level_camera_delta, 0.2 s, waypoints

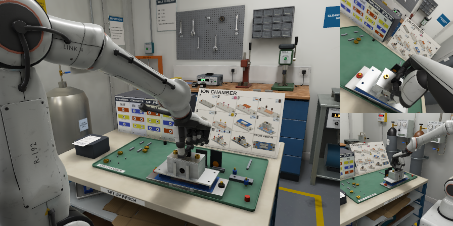R 51 378 781, 1 100 4, 48 -4 88, 0, tips 24 51 155, 26 80 157, 9 64 89, -15 61 79, -31 60 72. Base. Camera 491, -1 27 96, 100 3 0

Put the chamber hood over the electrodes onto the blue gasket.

R500501501500500500500t504519489i504480487m500499500r500501500l501500500
